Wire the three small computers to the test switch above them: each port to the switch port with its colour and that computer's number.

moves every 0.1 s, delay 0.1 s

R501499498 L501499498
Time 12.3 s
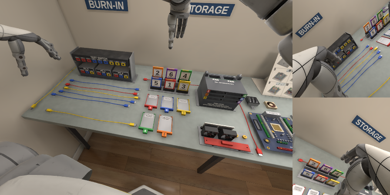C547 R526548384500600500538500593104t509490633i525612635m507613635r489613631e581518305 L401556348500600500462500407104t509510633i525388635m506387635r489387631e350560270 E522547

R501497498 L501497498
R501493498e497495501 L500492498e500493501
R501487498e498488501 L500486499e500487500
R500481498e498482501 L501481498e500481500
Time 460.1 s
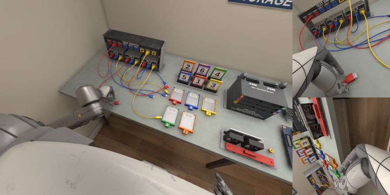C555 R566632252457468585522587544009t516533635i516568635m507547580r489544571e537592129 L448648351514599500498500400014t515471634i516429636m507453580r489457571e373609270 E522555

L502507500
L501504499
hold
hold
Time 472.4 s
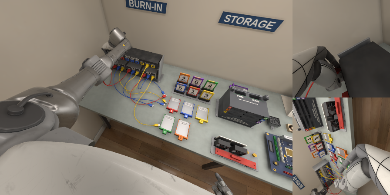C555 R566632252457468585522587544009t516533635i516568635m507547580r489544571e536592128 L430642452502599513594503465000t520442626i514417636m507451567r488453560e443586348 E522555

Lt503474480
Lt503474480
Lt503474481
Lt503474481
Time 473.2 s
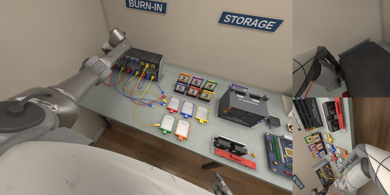C555 R566632252457468585522587544009t516533635i516568635m507547580r489544571e536592128 L430642452502599513594503465000t521441624i514416636m507451567r488453560e443586348 E522555

Lt502475482
Lt502475482
Lt502475482
Lt502475482
Lt502475482
Lt502474482
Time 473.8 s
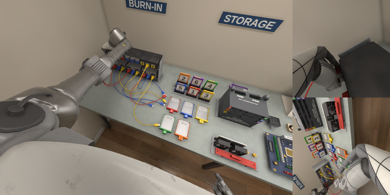C555 R566632252457468585522587544009t516533635i516568635m507547580r489544571e536592128 L430642452502599513594503465000t521442625i514416636m507451567r488453560e443586348 E522555

Lt502474482
Lt502474481
Lt502474481
Lt502474481
Lt502474481
Lt502474481
Lt502474481
Lt502474481
Lt502474481
L501499499t502477484i515569464
L500499496t501481488i514566469
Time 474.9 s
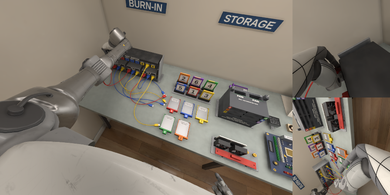C555 R566632252457468585522587544009t516533635i516568635m507547580r489544571e536592128 L430642452502599513594503465000t521442625i514416636m507451567r488453560e443586348 E522555

L498499493t501483490i513564472
L495498488t500485491i512562474
L493497482t499491495i510556481e474517488
L491497477t498496498i508548486m500500499r500500499
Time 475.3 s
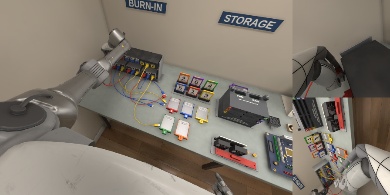C555 R566632252457469585522587544009t516533635i516568635m507547580r489544571e536592128 L429642449502599514594503465000t520444627i514417636m507451567r488453560e438590345 E522555

L489497474t500491495i509549483
L490496475t501480490i509547480m499500500r501500500
L493497480t504469485i509543479
L497498489t504466483i509542477m500500501
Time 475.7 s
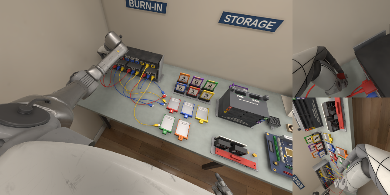C555 R566632252457469585522587544009t516533635i516568635m507547580r489544571e537592128 L425641439502599514594503465004t517462633i516432636m507451566r489453559e425599337 E522555

Lt504467484i509541479
Lt502475490i506535485
Lt501483494i505527490m500499499r499500499
Lt501486496i504523492r499500500
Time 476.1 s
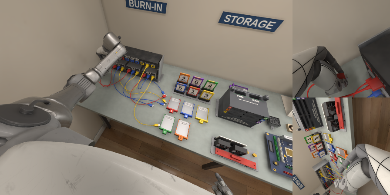C555 R566632252457469585522587544009t516533635i516568635m507547580r489544571e536592128 L424641437502599514594503465004t517462633i516432636m507451567r489453559e423601336 E522555

Lt501485495m500500501
L500498498t502484495
Lt502483494i502521492
hold
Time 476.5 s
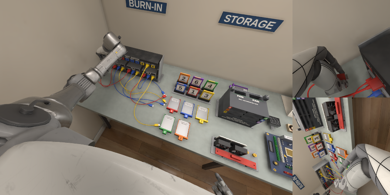C555 R566632252457469585522587544009t516533635i516568635m507547580r489544571e536592128 L424641437502599514594503465006t516464634i518433636m507451567r488453559e423601336 E522555

hold
L497499489500502500500
L493500479501505500500
L488501470502508499500t503480493i503522492r500501501
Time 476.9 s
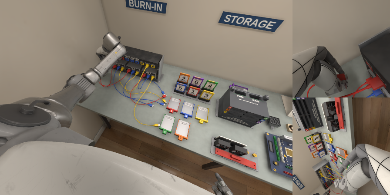C555 R566632252457469585522587543009t516533635i516568635m507547580r489544571e536592128 L424641435502599513593503464006t516464634i517433636m507451567r488453559e421602334 E522555

L486501463501510499500t504476491i504526490e460517465
L485501458501512499500t504473489i505529488
L485502457501513499500t505469487i506533485
L487503456502513498500t505467485i506537482
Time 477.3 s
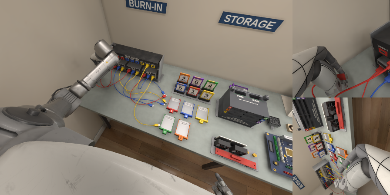C555 R566632252457469585522587544009t516533635i516568635m507547580r489544571e537592128 L418642420505599516587503450005t516464633i518433636m507451567r488454560e405610319 E522555

L489504456502513498500t506464482i508539479e462507452
L494506455501514498500t506464482e465503453
L500509455501515498500t506464482e471502452
L507512458502516497500t506465483i508540479e476502453
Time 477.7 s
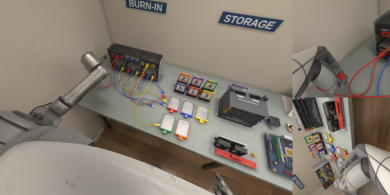C555 R566632252457468585522587544009t516533635i516568635m507547580r489544571e537592128 L414644401511598517575503434004t516463633i517433636m507451567r488454560e389613298 E522555

L514515460503517496500t506465483e480501455
L521517464503518496500t506465483e484501459
L525518468502518496500t506465482e489500465
L527519470502518495500t506465482e491499469
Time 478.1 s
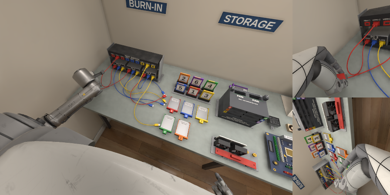C555 R566632252457468585522587544009t516533635i516568635m507547580r489544571e537592129 L420650385520597517556503417004t516463633i517433636m507451567r488454560e380614279 E522555

L528519472502518495500t506465482
L530518474502518495500t505465483
L531518475501518494500t505465483
L534517477501517494500t506465483
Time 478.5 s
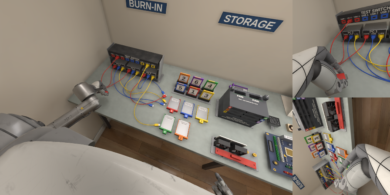C555 R566632252457468585522587544009t516533635i516568635m507547580r489544571e537592129 L432658372530594513532503405004t517462633i517433636m507451567r488454560e377614267 E522555

L537516480501515495500t506465483
L539515482500512496500t506465483e506505500
L540514485500511496500t506465483
L541512487500511496500t506465483
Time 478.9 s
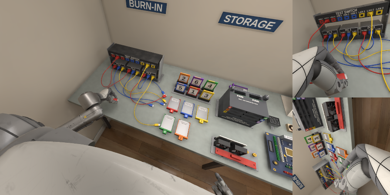C555 R566632252457468585522587544009t516533635i516568635m507547580r489544571e537592129 L448666362539592506510503401004t517462633i517433636m507451567r488454560e378615263 E522555

L541511489500510496500t506465483
L538510490500509497500t506465483
L534508492500509497500t506465483
L530507493499508498500t506465483
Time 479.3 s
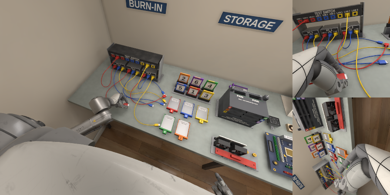C555 R566632252457468585522587544009t516533635i516568635m507547580r489544571e537592129 L466671357544590500495503400004t517462633i517433636m507451567r488454560e384620266 E522555

L525506494499506498500t506465483
L519505494500504498500t505468485i507537482
L514503496500502499500t504475490i505530487m500500499r500499499
L508501497t504483494i504522492
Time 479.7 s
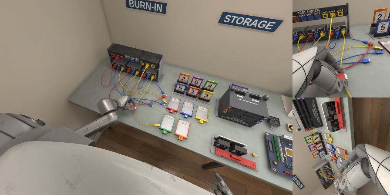C555 R566632252457468585522587544009t516533635i516568635m507547580r489544571e537592128 L477674354546589496485503401004t516463633i517433636m507451567r488454560e388623268 E522555

L503500499t503484495i502521493
Lt504484495
Lt504483495m500500501r500500501
Lt504482494i503520493
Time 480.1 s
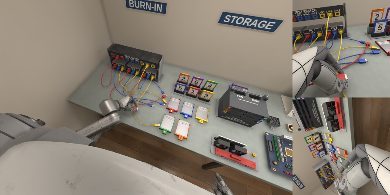C555 R566632252457468585522587544009t516533635i516568635m507547580r489544571e537592129 L479674353546589495485503401006t516464634i516433636m507451566r488453559e389624269 E522555

hold
L500500500
L499500501
hold
L500500500
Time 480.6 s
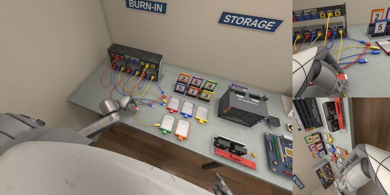C555 R566632252457468585522587544009t516533635i516568635m507547580r489544571e537592129 L479674353546589495485503401006t516464634i516433636m507451567r488453560e389624269 E522555

hold
hold
L500505500500501496500
L499509500499501492500
L498509500499500492500t505482494
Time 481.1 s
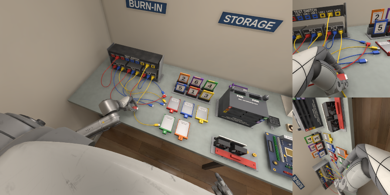C555 R566632252457468585522587544009t516533635i516568635m507547580r489544571e537592129 L479675353548587495484503401006t516464634i516433636m507451567r488453560e389624269 E522555

L499508500499499493500t505482494
L500505500t505482494
L500502500500500499500t504486496i503515495
Lt501495499i501505499
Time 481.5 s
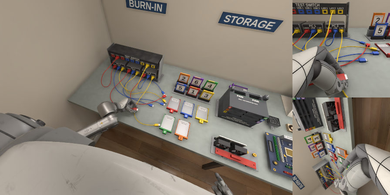C555 R566632252457468585522587544009t516533635i516568635m507547580r489544571e537592129 L479679353557582494485503401006t516464634i516433636m507451567r488453560e389624267 E522555

Lt500501500i500499500
hold
Lt500501500
Li500500499
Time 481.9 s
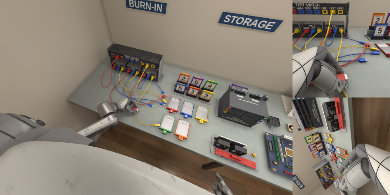C555 R566632252457468585522587544009t516533635i516568635m507547580r489544571e537592129 L479679353557582494485503401008t516466634i516431637m507451567r488453560e388623267 E522555

Lt500503500i500498500
Lt499507500i499492499m500501503r500502503
Lt499507500i500494499m500501504r500501505
Lt500504500i500497499m500501508r500501506
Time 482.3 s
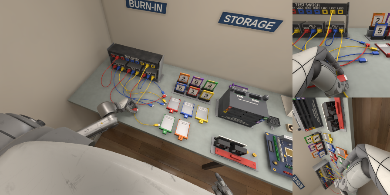C555 R566632252457468585522587544009t516533635i516568635m507547580r489544571e537592129 L479679353557582494485503401013t515469634i516428636m507451568r488453561e388623267 E522555

Li500501500r501501506
Li500502500m499500506r501501505
Lm499500502r501502504
Lm500500502
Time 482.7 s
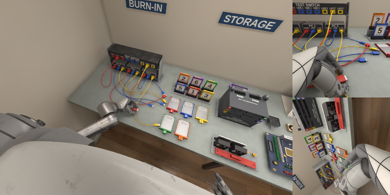C555 R566632252457468585522587544009t516533635i516568635m507547580r489544571e537592129 L479679353557582494485503401017t515473634i516426636m507453576r489455569e388623267 E522555

Lm500500502
L500497500500500501500
L500495500501500503500m500500502
L500493500501499508500t500499500e501501503
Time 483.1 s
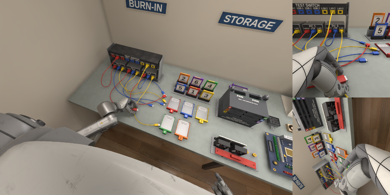C555 R566632252457468585522587544009t516533635i516568635m507547580r489544571e537592129 L479678353556583494485503401017t515473634i516426635m507453579r490457571e388623267 E522555

L499492500501498513500
L495492501501498516500
L491494501501498517500
L490498502501498517500
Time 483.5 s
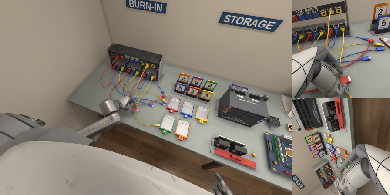C555 R566632252457468585522587544009t516533635i516568635m507547580r489544571e537592129 L476675354538592497487502401016t515472634i516426635m507453580r490457571e390624269 E522555

L491501502500498516500
L495501501500499510500
hold
hold
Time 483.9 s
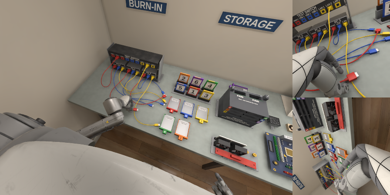C555 R566632252457468585522587544009t516533635i516568635m507547580r489544571e537592128 L472676354521598498489500401016t515472634i516426635m507453580r490457571e392625272 E522555

L502502499500499505500i500502500
L503504499501497509500t500498500i500503500
L504505499501496510500t500490498i501511497m500500498r500500498
L503505499501496510500t500499500i500502500m500500501r500500501
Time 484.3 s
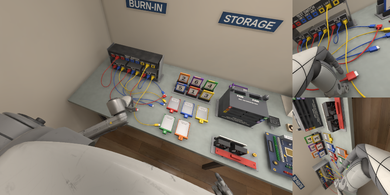C555 R566632252457468585522587544009t516533635i516568635m507547580r489544571e537592129 L473677354513599499492500400014t515471634i517429635m507453580r490457571e395627273 E522555

L502504500t500501500i500501500m500500501r500500501
L501503500t500495499i501505499m500500499r499500500
Lt500500501i500499501m499500500r499500500
Lt500494499i500506499m500500499r500500499
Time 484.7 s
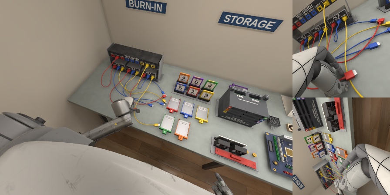C555 R566632252457468585522587544009t516533635i516568635m507547580r489544571e536592128 L473679354506600500495500400006t516466633i517435634m507453579r489457571e399629274 E522555

Lt500503501i499497501m500500502r500500501
Lt500499501i500501501m500500501
Lt500499501i500502501
Lt500496500
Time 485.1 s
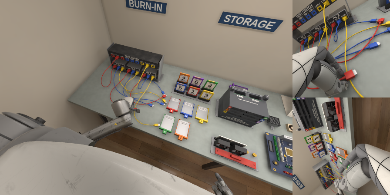C555 R566632252457468585522587544009t516533635i516568635m507547580r489544571e537592129 L473679354506600500494500400006t516466634i517434636m507453580r489457571e399629274 E522555

Lt501495500i501506500
Lt501495500i501506500
Li501506500
hold
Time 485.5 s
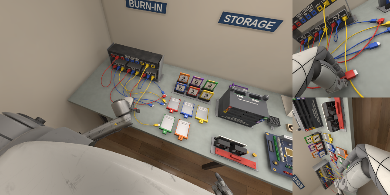C555 R566632252457468585522587544009t516533635i516568635m507547580r489544571e537592129 L473679354506600500494500400000t517461635i518440636m507453580r489457572e399629274 E522555

Lt501491497i502510496m500500499r500500499
Lt502481493i503519492m500500497r500500497
Lt503473489i505527487m500500496
Lt503474489r500500497
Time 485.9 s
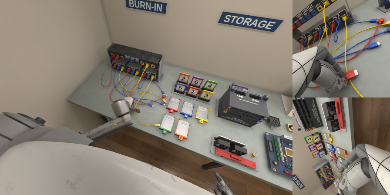C555 R566632252457468585522587544009t516533635i516568635m507547580r489544571e537592129 L473679354506600500494500400000t517459634i518443636m507453578r489456570e399629274 E522555

Lt502477490m500500497r500500497
Lt502478491i504522489m500500497r500500497
Lt502478491m500500497r500500497
Lt502478490m500500497r500499497
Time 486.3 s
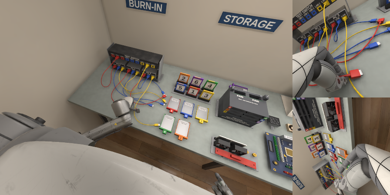C555 R566632252457468585522587544009t516533635i516568635m507547580r489544571e537592129 L473679354506600500494500400000t518456633i519446635m507453574r489456566e399629274 E522555

Lt502478491m500500497r500499497
Lt502478491
L500499500t501487494i502513493m500500501r500501501
Lt499503499i499496499m500500506r500501505
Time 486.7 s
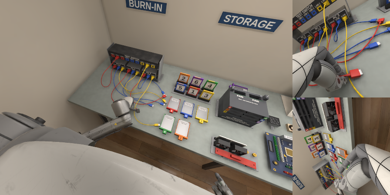C555 R566632252457468585522587544009t516533635i516568635m507547580r489544571e537592129 L473679354506600500494500400000t518456633i519446635m507453571r489456563e399629274 E522555

Lt497514501i497483501m500501508r500501508
L500499499t497515501i497483501m500500507
L500497499m500500502
L500497500m500499501
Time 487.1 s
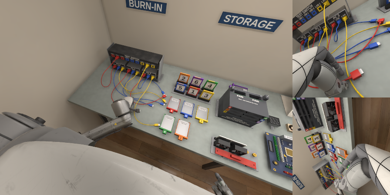C555 R566632252457468585522587544009t516533635i516568635m507547580r489544571e537592128 L473678354506600500494500400011t515469634i516431635m507454579r489457571e399629274 E522555

L500498500i500498500
Lm500500501
hold
hold
L508498498500500499500e503500503
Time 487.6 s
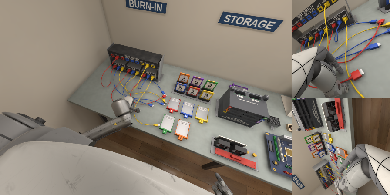C555 R566632252457468585522587544009t516533635i516568635m507547580r489544571e537592129 L473678354506600500494500400015t515472634i516428635m507453580r489457571e399629274 E522555

L516498496500500498500
L519500495500501498500
L518501495
L512503497500500499500
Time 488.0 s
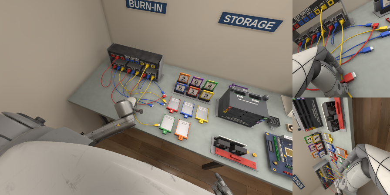C555 R566632252457468585522587544009t516533635i516568635m507547580r489544571e537592129 L479678353508600500494500400015t515472634i516428635m507453580r489457571e402630275 E522555

L504504499
L500503500
hold
hold
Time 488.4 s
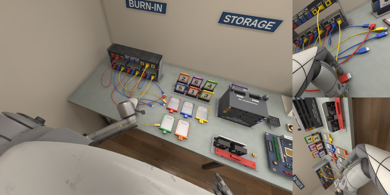C555 R566632252457468585522587544009t516533635i516568635m507547580r489544571e537592129 L481679352509600500494500400015t515472634i517428635m507453580r489457571e404632274 E522555

Lt500499500i500501500
Lt501496500i500504500
hold
Lt501496500i500504500
Li500504500
Lt500497500i500504500
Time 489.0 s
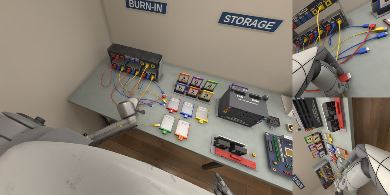C555 R566632252457468585522587544009t516533635i516568635m507547580r489544571e537592129 L481679352509600500494500400009t516468634i517431635m507453580r489457571e404632274 E522555

Li500505500
Li500504499
Lt501491497i502511496m500500498r500499498
Lt501483494i503517493m500500496r500500497
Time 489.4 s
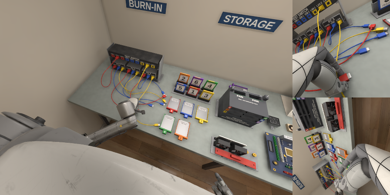C555 R566632252457468585522587544009t516533635i516568635m507547580r489544571e537592129 L481679352509600500494501400007t516467634i517434636m507453580r489457571e404632274 E522555

L500499499t502481493i503518493r500500497
L500496499t502480494m500500497r500500497
L499493500t502481494m500500497r500500497
L495494501t502481494m500500497r500500497
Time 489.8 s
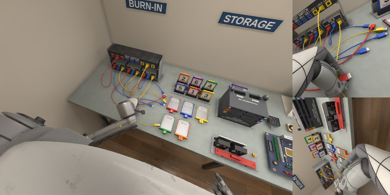C555 R566632252457468585522587544009t516533635i516568635m507547580r489544571e537592129 L481678352509600500494500400005t516466634i517435635m507453576r489456567e404632274 E522555

L491496501t502481494m500500497r500499497
L490499500t502481494m500500497r500499497
L491501500t502481494m500500497r500499497
L496503500t502481494m500500497
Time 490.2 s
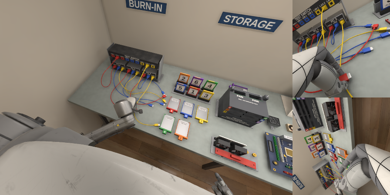C555 R566632252457468585522587544009t516533635i516568635m507547580r489544571e537592129 L478677352509600500494500400006t516466634i517435635m507453572r489455563e402630274 E522555

L500503500t501486496i502513496r500499499
Lt501495499i501504499m500500501r500500501
L501500499t500501500i500500499
Li500500499
